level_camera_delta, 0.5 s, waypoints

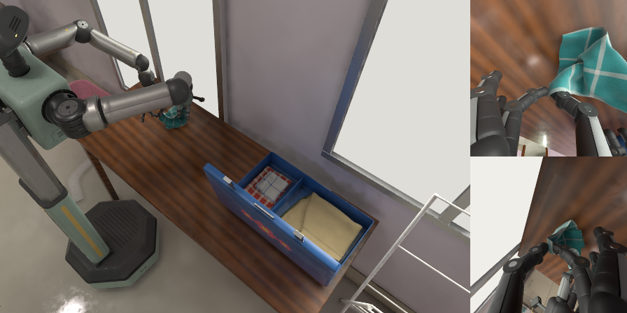R -255 1289 1309, -10 89 45, -16 43 -89, 0, tips 0 -8 146, 23 78 145, 0 8 148, -23 77 145. L -411 1356 1288, 8 99 -14, 98 -5 17, 0, tips 0 10 144, 23 -80 144, 0 -7 145, -23 -80 144. Base. Camera 1452, 0 80 60, 100 0 0

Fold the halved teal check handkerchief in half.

R479485468488513507500t500517492i500500500m500475487r500500500 L462473502504528497501t500496498i500500500m500505498r500500500 B500500500
